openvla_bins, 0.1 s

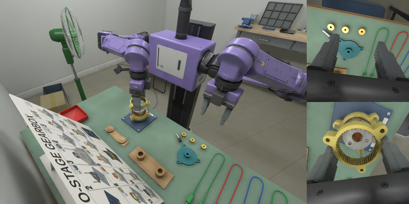R -58 -1 612, -3 77 64, 18 -63 76, 71. L 207 47 499, -3 77 64, 75 44 -49, 60. Camera 501, 3 -77 -64

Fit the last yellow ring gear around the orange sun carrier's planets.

128 130 129 128 128 128 164 128 128 128 128 128 128 162
